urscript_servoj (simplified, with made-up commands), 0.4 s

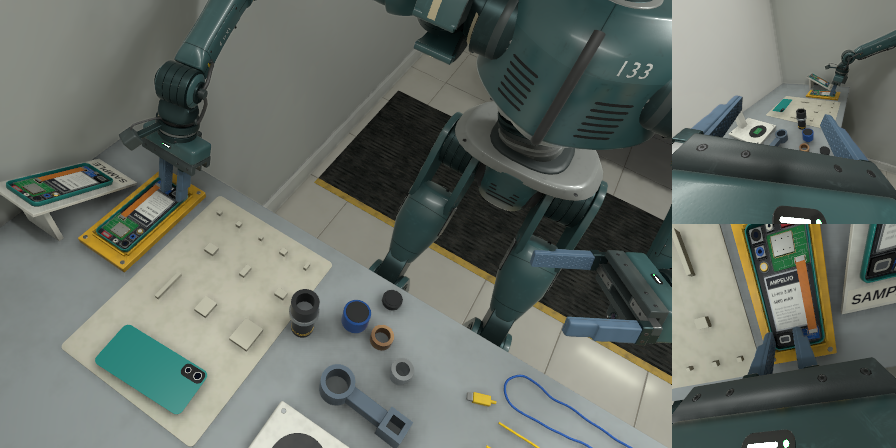R joints 60 86 -80 96 -98 55 12, 425 -508 34, 27 0 -96, -1 -100 0, 26. L joints 9 12 8 137 -103 74 -50, 402 102 277, 49 -87 -7, -83 -44 -36, 110. Torso joints 379. Base. Camera 808 -13 773, -54 -24 -81, -53 84 11
right: servoj([1.0534, 1.5062, -1.3962, 1.6729, -1.7028, 0.9618, 0.2152])
right: rq_move(195)
left: servoj([0.1496, 0.2121, 0.1359, 2.3827, -1.8062, 1.2943, -0.8683])
left: rq_move(0)
set_torso([0.379])
set_base([0.000, 0.000, 0.0000])

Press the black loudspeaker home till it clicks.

right: servoj([1.0582, 1.5005, -1.3897, 1.6666, -1.7010, 0.9726, 0.2129])
